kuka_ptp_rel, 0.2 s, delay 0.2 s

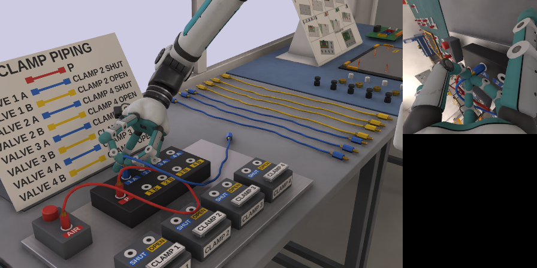R joints -12 66 75 65 60 113, 635 325 85, -13 78 -62, -86 -40 -32, 2, tips 0 -9 133, 108 -35 134, 3 8 132, -8 6 133, -105 -34 136. Torso joints 802. Base. Camera -1 843 558, 57 -69 -45, -77 -64 -1

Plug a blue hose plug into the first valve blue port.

GRIP(0.0)
